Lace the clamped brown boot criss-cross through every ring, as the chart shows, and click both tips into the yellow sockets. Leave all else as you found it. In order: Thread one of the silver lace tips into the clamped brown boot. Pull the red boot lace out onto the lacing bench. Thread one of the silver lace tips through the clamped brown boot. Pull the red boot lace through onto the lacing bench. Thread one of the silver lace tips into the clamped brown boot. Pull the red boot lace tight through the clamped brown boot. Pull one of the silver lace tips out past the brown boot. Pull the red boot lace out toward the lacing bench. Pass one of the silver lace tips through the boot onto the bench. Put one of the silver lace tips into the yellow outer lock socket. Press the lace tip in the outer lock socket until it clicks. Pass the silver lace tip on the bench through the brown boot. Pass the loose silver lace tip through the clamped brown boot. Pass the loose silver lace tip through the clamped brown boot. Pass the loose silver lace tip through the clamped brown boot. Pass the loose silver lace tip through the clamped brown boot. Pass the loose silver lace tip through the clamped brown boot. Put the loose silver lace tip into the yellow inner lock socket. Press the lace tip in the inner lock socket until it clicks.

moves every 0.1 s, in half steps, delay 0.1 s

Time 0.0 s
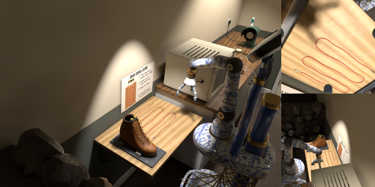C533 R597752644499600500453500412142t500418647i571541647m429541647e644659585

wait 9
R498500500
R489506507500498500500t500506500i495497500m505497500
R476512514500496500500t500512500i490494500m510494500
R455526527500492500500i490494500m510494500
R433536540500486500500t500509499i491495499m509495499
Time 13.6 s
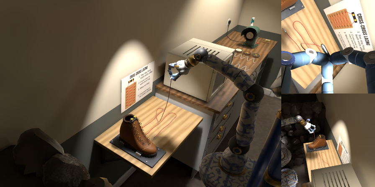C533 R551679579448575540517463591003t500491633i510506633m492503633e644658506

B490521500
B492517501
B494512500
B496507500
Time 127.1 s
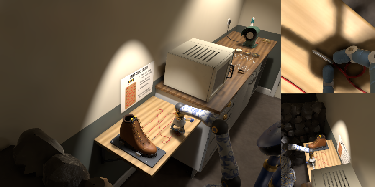C533 R582808603510598518450520416081t500389626i515509632m486509633e624733529

Rt500533519
Rt500524511i496498500m504498500
Rt500514503i496498500m504498500
Rt500512500i496498500m504498500
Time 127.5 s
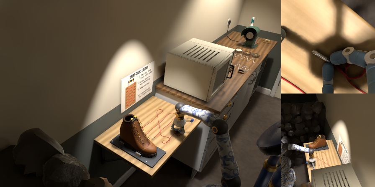C533 R582808603510598518450520416052t500423646i511506632m490506632e624733529

Rt500509500i496498500m504498500
Rt500504500i500501500m500501500
Ri500501500m500501500
Rt500498500
Rt500498500
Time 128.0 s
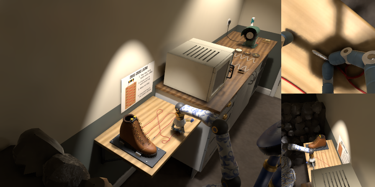C533 R582808603510598518450520416043t500432647i509505633m491505633e624733529

Rt500495501i498499499m502499499
Rt500501501i495497496m505497496
Rt500508502i491495493m509495493
Rt500512502i489494492m511495492
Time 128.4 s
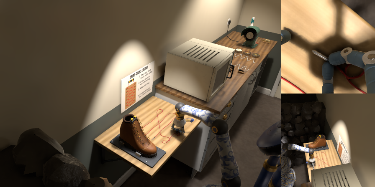C533 R582808603510598518450520416045t500429647i509504632m491504632e624733529

hold
Ri490497493
R500502498500500500500
hold
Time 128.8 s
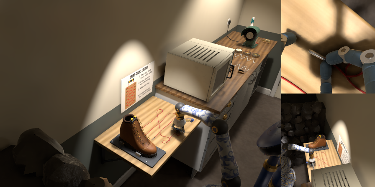C533 R583808604510598518450521416038t500436649i509500631m492501631e624733529

hold
hold
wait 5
Rt500488496i494499496m506499496
hold
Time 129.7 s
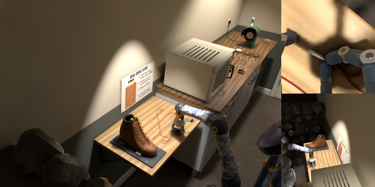C533 R583808603511598519450522416038t500437649i509500631m492500631e624732528

Rt500488496
Rt500487495
Rt500487495
Rt500488494i495500497m505500497
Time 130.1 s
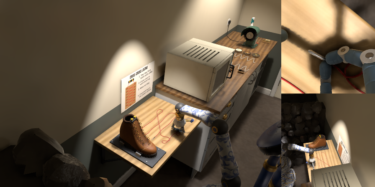C533 R582808603510598518450521416047t500423644i509500631m492500631e624733529

Rt500490495
Rt500493496
hold
hold
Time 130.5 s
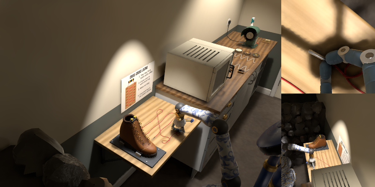C533 R583808603510598518450521416056t500409638i509500631m492500631e624733529

R500494500
R500486500
R497478497
R493472496
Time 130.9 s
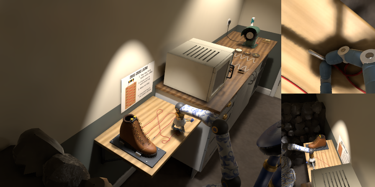C533 R582807603510598518450521416057t500407637i509500631m492500631e625732528

R488464493
R488460491
R488466491
R490478494
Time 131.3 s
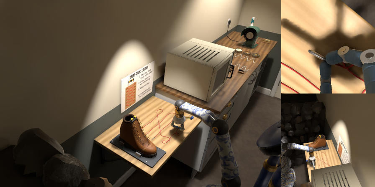C533 R581800602510598518450521416057t500407637i509500631m492500631e624732527

R495488497
hold
hold
hold
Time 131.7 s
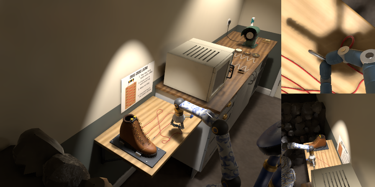C533 R579797601510598518450521416057t500407637i509500631m492500631e624732527

hold
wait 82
R500486500
R500470500
R500446498500502500500
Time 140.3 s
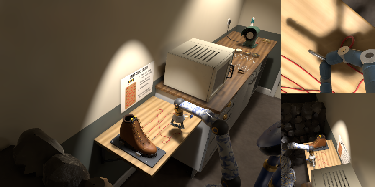C533 R579796601510598518450521416057t500407637i509500631m491500631e624732527

R498428499500504502500
R492426492501516506500
R486436485503530512500
R478452476505546519500
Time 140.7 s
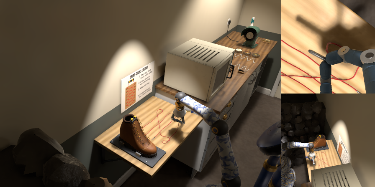C533 R579783600509598518446520418057t500407637i509500631m491500631e624732526

R474464469504560526500
R469470462503570530500
R466470459502576534500
R463468457498578535500
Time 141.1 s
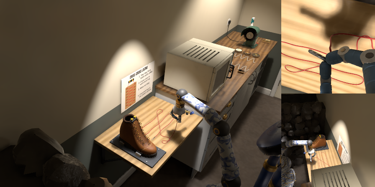C533 R573775594500598519416510447057t500407637i509500631m491500631e625729522

R464466459494580536500
R462466460492580535500
R463468457490578535500
R464468459488576536500
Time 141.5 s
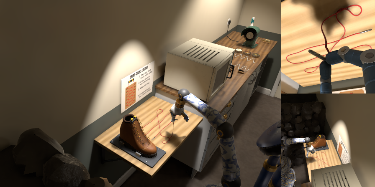C533 R565768585486597520401485502057t500407637i509500631m491500631e627726515

R464468459484578537500
R464468459480576538500
R463468457478576538500
R463466457476574536500
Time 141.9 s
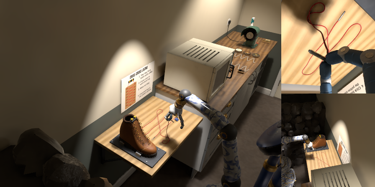C533 R557761577472594520424466555057t500407637i509500631m491500631e630724509

R464468459474574537500
R464468461472574537500
R463468457468572538500
R463468457465570537500
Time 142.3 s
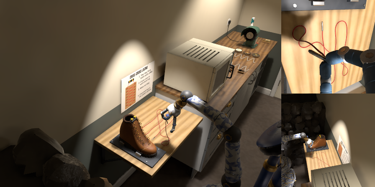C533 R549754568460589521473466590057t500407637i509500631m491500631e633722503

R464468459463568537500
R464470461463564535500
R469476464465556533500
R472494469471544527500
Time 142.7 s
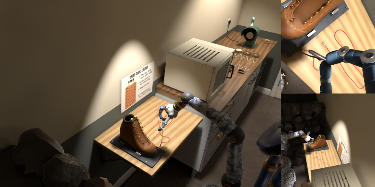C533 R541748559448583522526491596057t500407637i509500631m491500631e636721500

R476516477480532519500
R479544482486518511500
R483564488493508506500
R486572491
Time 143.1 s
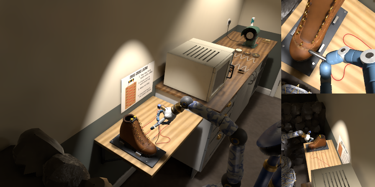C533 R536751554442578522548512587057t500407637i509500631m491500631e638721497

R484576491
R486578491
R486578493
R486576493
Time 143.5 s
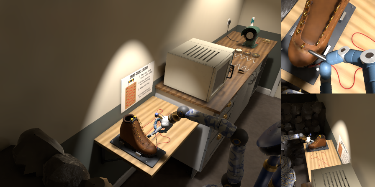C533 R533766552441578522549513586057t500407637i509500631m491500631e639721496

R486572493
R490556494
R495538495
R497520497
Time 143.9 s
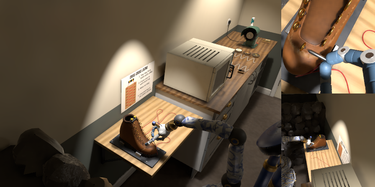C533 R530781551441578522549513586057t500407637i509500631m491500631e636721497

hold
hold
hold
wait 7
R498500499501500498500
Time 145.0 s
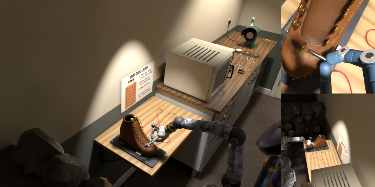C533 R530783550441578522549513586057t500407637i509500631m491500631e636721497

R495502497504502493500
R492502492
R491500488
R491498486
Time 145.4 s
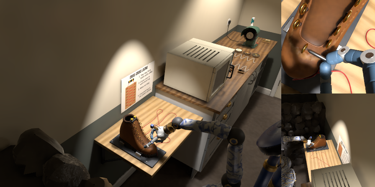C533 R529784550444579524550510586057t500407637i509500631m491500631e635721498

R490500484
R488500482
R488500482
R488500484
